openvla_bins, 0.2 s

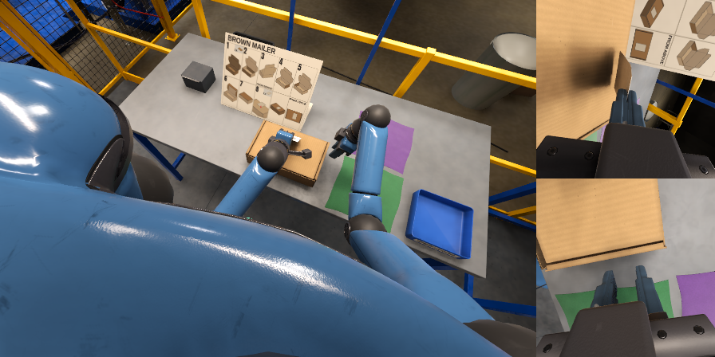R 255 -104 798, -21 29 93, 41 -84 36, 27. L 75 -148 764, 30 -42 85, 25 -83 -50, 0. Base. Camera 813, 0 -40 -92

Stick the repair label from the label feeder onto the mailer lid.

124 126 129 128 127 128 74 137 133 127 128 128 129 1 128 128 128
